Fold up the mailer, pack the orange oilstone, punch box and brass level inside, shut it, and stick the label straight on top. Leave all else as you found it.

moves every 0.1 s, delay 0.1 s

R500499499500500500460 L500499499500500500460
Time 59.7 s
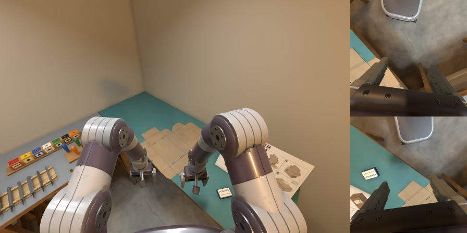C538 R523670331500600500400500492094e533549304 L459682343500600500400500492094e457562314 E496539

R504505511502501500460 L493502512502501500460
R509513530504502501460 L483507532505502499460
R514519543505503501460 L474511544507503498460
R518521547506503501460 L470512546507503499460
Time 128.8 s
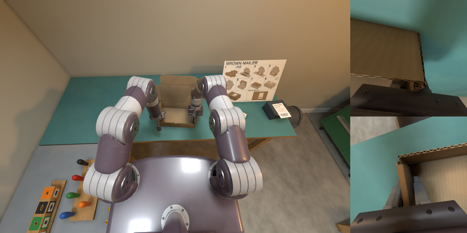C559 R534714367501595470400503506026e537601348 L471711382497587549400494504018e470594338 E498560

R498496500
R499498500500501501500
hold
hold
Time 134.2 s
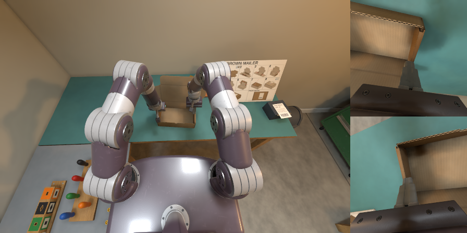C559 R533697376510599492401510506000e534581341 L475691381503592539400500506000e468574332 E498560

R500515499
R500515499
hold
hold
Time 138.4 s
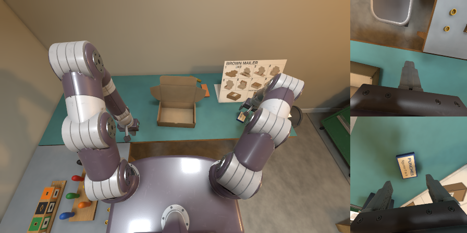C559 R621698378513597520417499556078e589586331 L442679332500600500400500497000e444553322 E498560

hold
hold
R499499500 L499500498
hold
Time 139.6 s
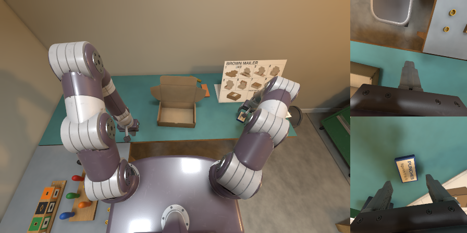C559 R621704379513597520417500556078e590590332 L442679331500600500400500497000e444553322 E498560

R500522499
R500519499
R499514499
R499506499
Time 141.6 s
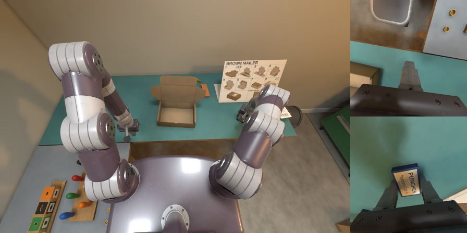C559 R621715378513597520417500556051e591601333 L442679331500600500400500497000e444553322 E498560

R499473499
R498458499
R493450498
R477454499500497500500
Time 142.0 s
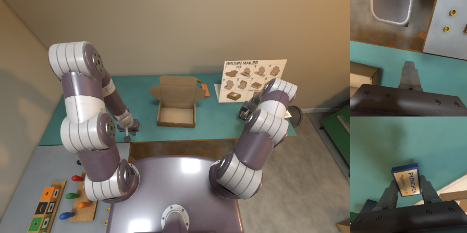C559 R621703378513597520417500556051e590592332 L442679331500600500400500497000e444553322 E498560

R460465499500495500500
R446480500499493500500e471471506
R439491500499492500500
R437497499500492500500
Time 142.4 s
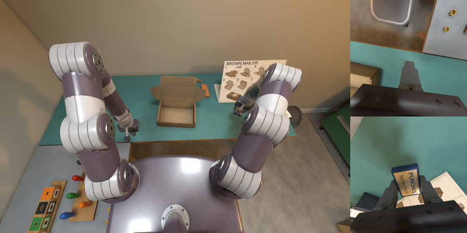C559 R603691379512597521413500549051e581577332 L442680331500600500400500497000e444554322 E498560

R436497499500492501500
R436497499500492501500
R436497498499493500500
R435497498500493500500
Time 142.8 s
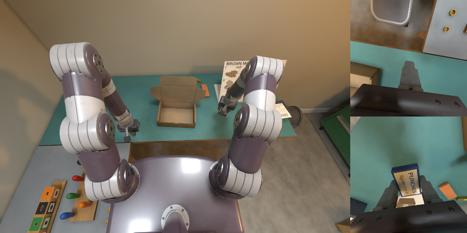C559 R580691379510597522408500540051e566572334 L442680331500600500400500497000e444554322 E498560

R435497499500492501500
R435497499500492501500
R435498498500492500500
R436497499501492500500
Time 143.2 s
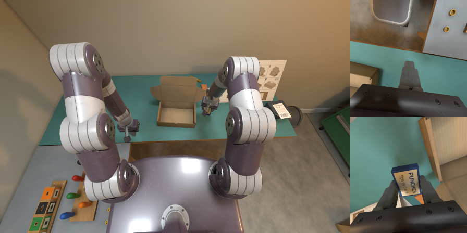C559 R550689379507597522404501529051e549571334 L442680331500600500400500497000e444554322 E498560

R436497498501492501500
R436497498501492501500
R435497499501492501500
R436497498500491501500
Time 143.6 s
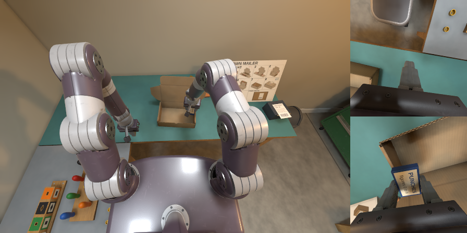C559 R527689378505597523402501519051e532571331 L442680331500600500400500497000e444554322 E498560

R437497498500491501500
R444497498500494501500
R452499499500497501500
R462508500
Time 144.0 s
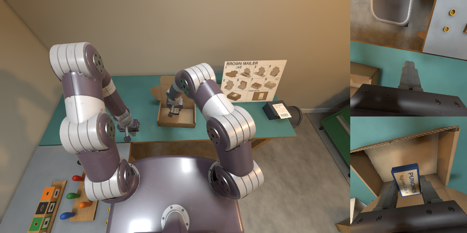C559 R499688378503597524400501508051e518574328 L442680331500600500400500497000e445554322 E498560

R471520501501499501500
R484531503
R495538504
R500539503
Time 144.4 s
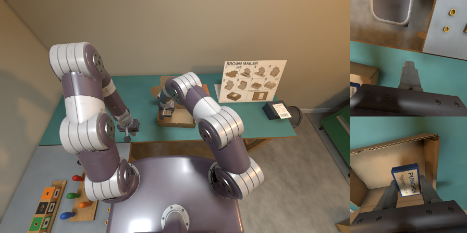C559 R489699379502597524400500507051e510584329 L442680331500600500400500497000e445554322 E498560

R501536502
R501528501
R500519500500500500512
R500509499
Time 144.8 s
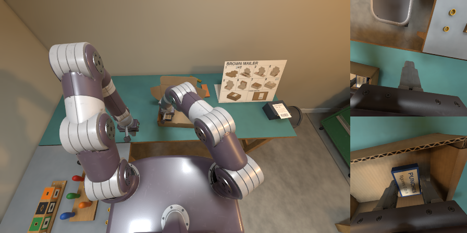C559 R489713380502597524400500507056e509597332 L442680331500600500400500497000e444554322 E498560

hold
R501500499
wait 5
R502499499
hold
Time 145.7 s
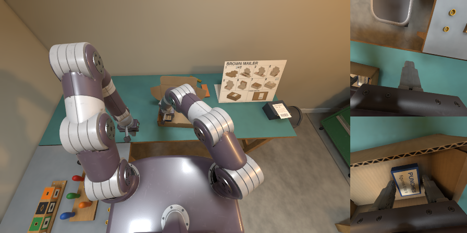C559 R489714380502597524400500507063e508600333 L442680331500600500400500497000e444554322 E498560

R502499499
hold
hold
R501476499
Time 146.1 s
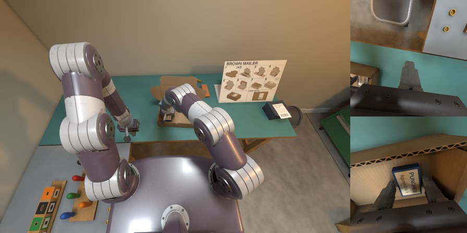C559 R490714380502597524400500507063e509600333 L442680331500600500400500497000e444554322 E498560

R501452498
R502442498
R507445497500500500508
R522456496499500500500
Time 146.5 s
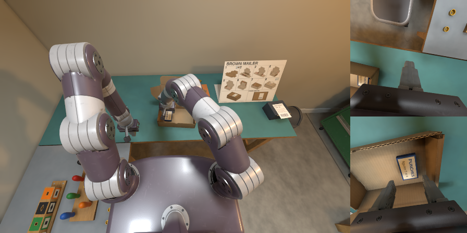C559 R490696380502597524400500507063e510586330 L442680331500600500400500497000e444554322 E498560

R539469494497500500500
R551480492497499500500
R555487491497499500500
R557490491497499499500
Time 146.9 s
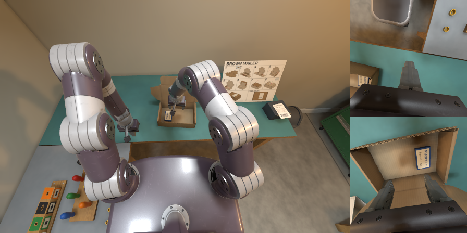C559 R506684378501598522400499505071e520571328 L442680331500600500400500497000e444554322 E498560

R557490491497499499500
R556490491497500499500
R556490491497500500500
R556491491497499500500
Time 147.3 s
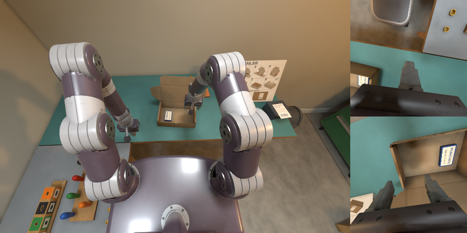C559 R530680375501598518400500505071e534564328 L442680331500600500400500497000e444554322 E498560

R556490491497499499500
R556490491497499499500
R556489491497499499500
R557490490497500499500
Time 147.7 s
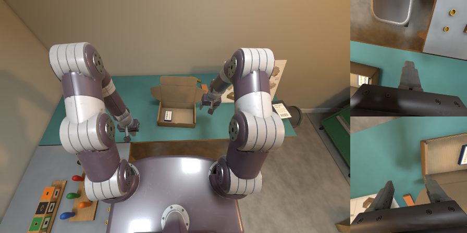C559 R553676371500599515400500503071e549559326 L442680331500600500400500497000e444554322 E498560

R553491491497500499500
R533494494
R512497497
hold
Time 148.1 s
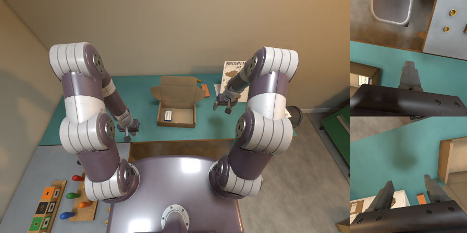C559 R570674369501599512400500503071e560558324 L442680331500600500400500497000e444554322 E498560

hold
hold
R501499499
B503499500
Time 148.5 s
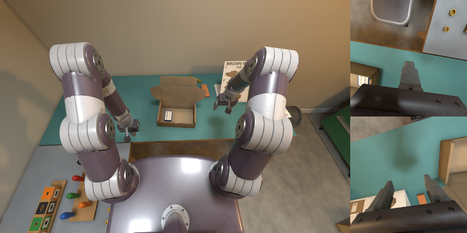C559 R570673369501599511400501503071e561558324 L442680331500600500400500497000e444554322 E498560

B513498500
B527496501
B539494501
B549492501
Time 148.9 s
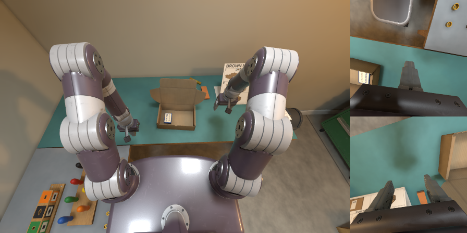C558 R571673370501599512400501503071e561558324 L442679333500600501400500497000e444554323 E498560

B555491501
B557491501
B554492501
B548493501
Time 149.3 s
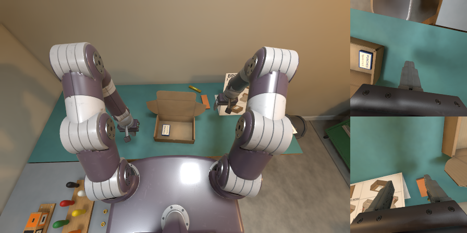C559 R570674369501599511400501503071e560558320 L442680331500600500400500497000e443554319 E498560

B539494500
B527495500
B512498500
hold
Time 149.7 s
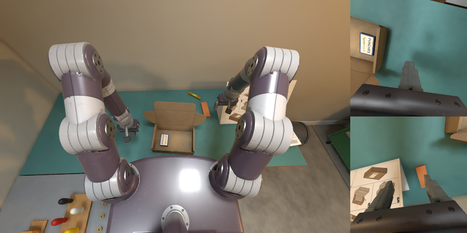C559 R570674368501599511400501503071e560557321 L442680330500600500400500497000e444553319 E498560

hold
hold
hold
hold
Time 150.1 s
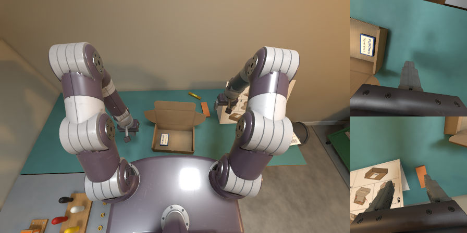C559 R571673369501599512400501503071e561557325 L442680332500600500400500497000e444554323 E498560

hold
hold
hold
hold
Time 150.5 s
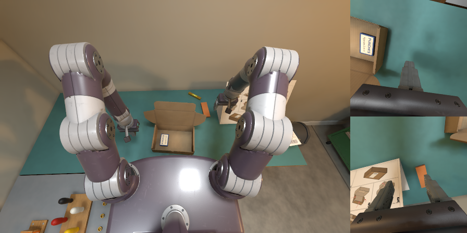C559 R570673369501599511400501503071e560558324 L442680331500600500400500497000e444554322 E498560

R483508505497500497500
R468516511495500495500
R468521517495498496500
R478522521497497499500
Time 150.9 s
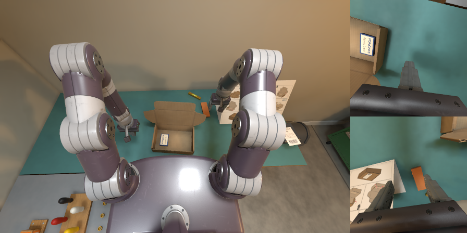C559 R562678372506600506400505502071e555561328 L442680331500600500400500497000e444554322 E498560

R488523525499496500500
R494523527501496501500
R497524528501496502500
R499523529501496502500
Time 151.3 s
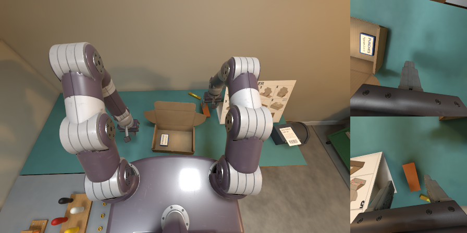C559 R557688383505600505400505497071e551573337 L442680331500600500400500497000e444554322 E498560

R500523529501496501500
R500521527501496501500
R500513516
hold
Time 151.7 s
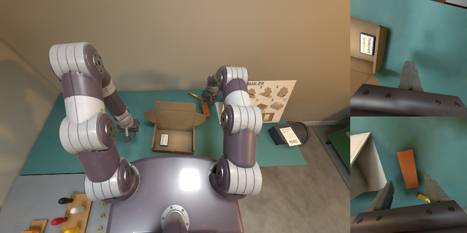C559 R557698394504600504401504491071e552588343 L442680331500600500400500497000e444554322 E498560

hold
hold
R500515499
R499531498500499500500
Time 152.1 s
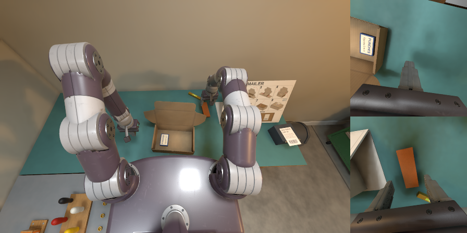C559 R557699395503600505401504491071e552590344 L442680331500600500400500497000e444554322 E498560

R499533497
R500525499
R500520499
R500517499
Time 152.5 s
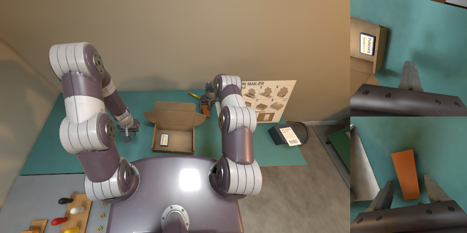C559 R557712394503600505401504490071e552600346 L442680331500600500400500497000e444554322 E498560

R500511499
hold
hold
R500498499501500500492
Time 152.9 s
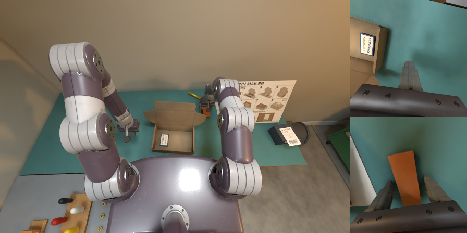C559 R557716394503600505401504490071e552605346 L442680331500600500400500497000e444554322 E498560

hold
R500499499500500500492
hold
R500499499500500500492
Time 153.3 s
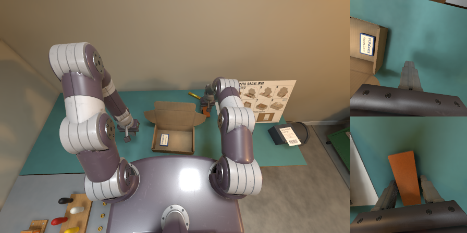C559 R557716395503600505401504490055e552604346 L442680331500600500400500497000e444554322 E498560

hold
R500499499500500500492
hold
hold
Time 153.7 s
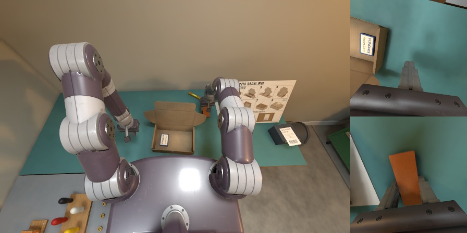C559 R557716395503600505401504490045e552604346 L442680331500600500400500497000e444554322 E498560

hold
R499489495500500501492
R498478490499501501500
R497467484498502502500
R496462476496502503500
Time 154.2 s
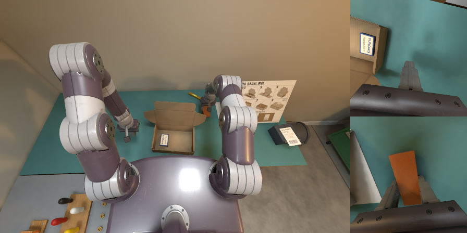C559 R556712392502600505400503491045e552600345 L442680331500600500400500497000e444554322 E498560

R497461472496502503500
R499463469496503503500
R505464464496503503500
R510464458496502502500
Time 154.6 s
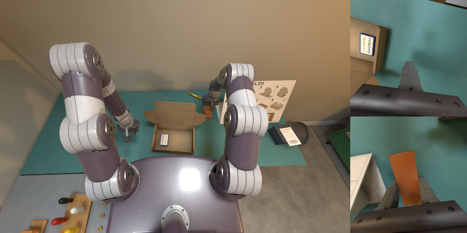C559 R555697382499600501400499494045e553582340 L442680331500600500400500497000e444554322 E498560

R514467453496502501500
R514472449496502500500
R510481446
R505489443499501499500
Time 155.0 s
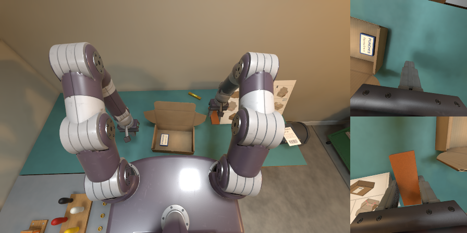C559 R561683361497600496400497498045e557565330 L442680331500600500400500497000e444554322 E498560

R499497442500502499500
R492502443501502499500
R480506449501501500500
R469507458502501500500
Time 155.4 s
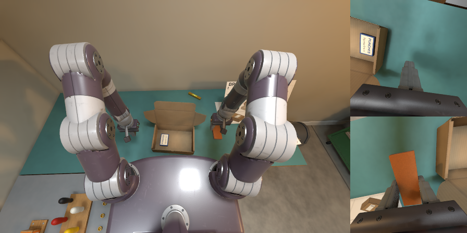C559 R559682337498600498400498500045e557557320 L442680331500600500400500497000e444554322 E498560

R460506474502502500500
R454505488502502500500
R451504498502502500500
R450504503502502500500
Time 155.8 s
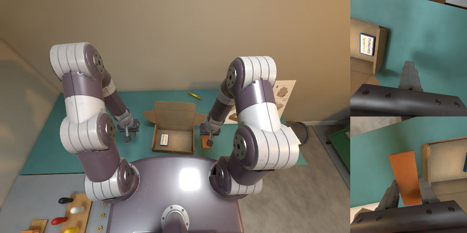C559 R545685328500600501400500502045e545558317 L442680331500600500400500497000e444554323 E498560

R449503505502502501500
R450505505502502501500
R457512505502502501500
R466523506
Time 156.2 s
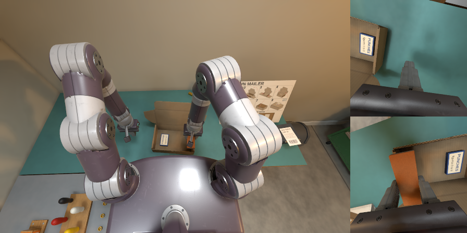C559 R522689329501600504400501506045e527561318 L442680331500600500400500497000e444554322 E498560

R480532506
R493538506
R499538505
R500535504
